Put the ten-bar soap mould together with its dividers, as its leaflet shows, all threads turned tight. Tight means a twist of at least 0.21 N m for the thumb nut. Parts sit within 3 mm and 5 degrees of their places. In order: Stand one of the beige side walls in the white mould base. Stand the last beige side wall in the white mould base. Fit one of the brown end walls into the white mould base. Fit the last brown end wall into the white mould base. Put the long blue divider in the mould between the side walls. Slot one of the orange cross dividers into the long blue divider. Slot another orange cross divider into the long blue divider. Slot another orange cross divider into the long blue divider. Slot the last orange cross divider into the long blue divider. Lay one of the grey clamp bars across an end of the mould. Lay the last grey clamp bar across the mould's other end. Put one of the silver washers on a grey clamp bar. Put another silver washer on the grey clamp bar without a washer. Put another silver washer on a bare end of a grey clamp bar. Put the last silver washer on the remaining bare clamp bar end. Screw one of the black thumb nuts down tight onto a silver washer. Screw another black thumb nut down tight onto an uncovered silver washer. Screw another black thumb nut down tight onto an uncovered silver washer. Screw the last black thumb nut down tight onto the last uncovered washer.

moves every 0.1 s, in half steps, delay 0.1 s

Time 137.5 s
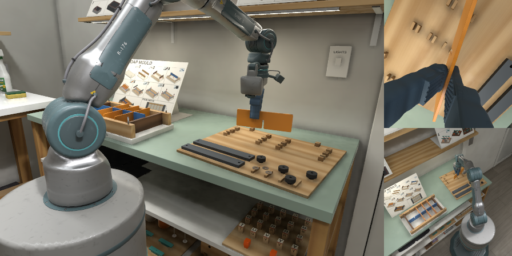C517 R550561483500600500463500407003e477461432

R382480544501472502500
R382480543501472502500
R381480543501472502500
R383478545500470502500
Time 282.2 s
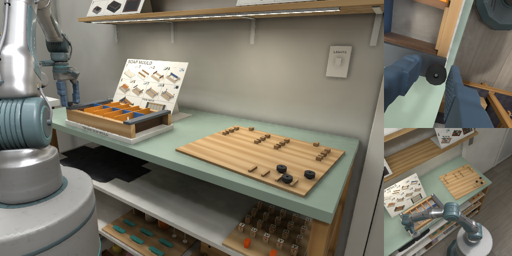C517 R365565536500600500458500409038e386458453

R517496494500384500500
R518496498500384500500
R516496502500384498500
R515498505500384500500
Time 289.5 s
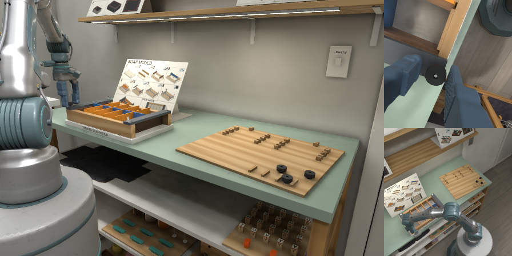C517 R366566536499600501468500405038e386458453

R516496498500384498500
R516496502500384500500
R515498505500384500500
R514498508500388500500
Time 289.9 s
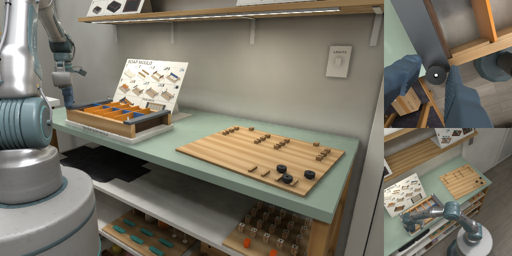C517 R369565536499600500547500412038e387458454

R509498508501404498500
R504498507501428499462
R500498503500460500500
hold
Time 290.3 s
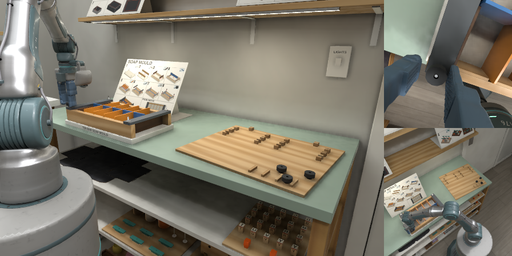C517 R370566538500600500590500456028e387459455

hold
R503496497503504501500
R502496495503526501500
R498496492500552500500
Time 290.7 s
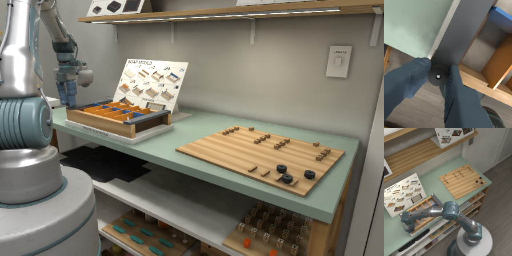C517 R370566539500600500590500456026e387458455

R496496488500584500500
R492496488500604500500
R490496490500616500500
R489496492502618501500
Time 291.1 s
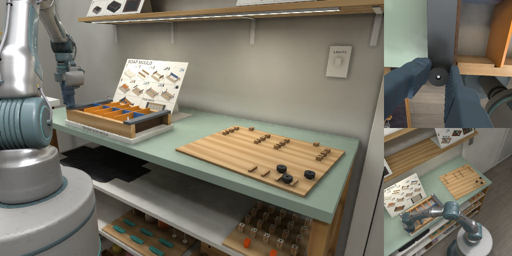C517 R369566537500600500549500413025e387458454

R487496495501616503500
R489496496500616502500
R488496500500616502500
R488496503500616502500
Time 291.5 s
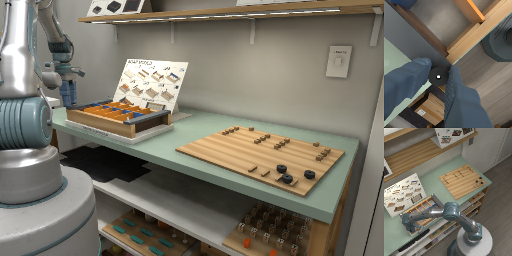C517 R366566537500600500478500402025e386458454

R489496505501616502500
R490496507501616502500
R495496509501616501500
R497496510502616501500
